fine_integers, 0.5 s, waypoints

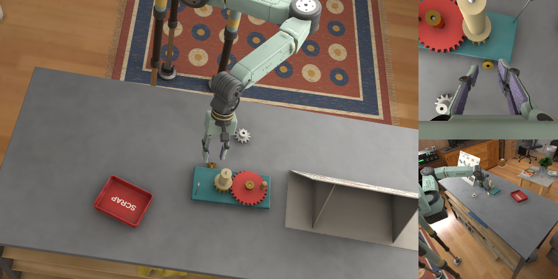R 708 197 60, 36 7 -93, 32 -95 6, 40. Base. Camera 1463 173 1461, -50 0 -87, -23 96 13
70793,19697,5978,-30394,-5129,-5806,3996,0,0,0

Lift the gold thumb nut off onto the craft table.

70646,19639,5287,-30248,-2453,-6453,3996,-13,-10,0
